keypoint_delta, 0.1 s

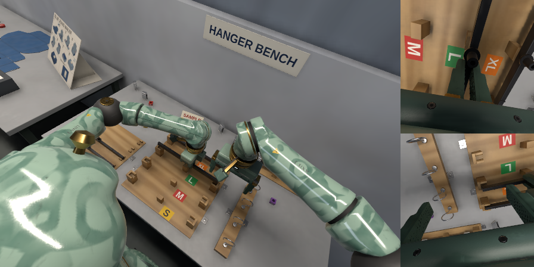R 159 502 250, 0 100 0, -84 0 54, 110. L 54 665 389, 0 100 0, 54 0 84, 9. Base. Camera 751, 11 76 64, 99 -14 0

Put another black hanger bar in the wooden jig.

R500500500 L501502500496499493505499508 B500500500
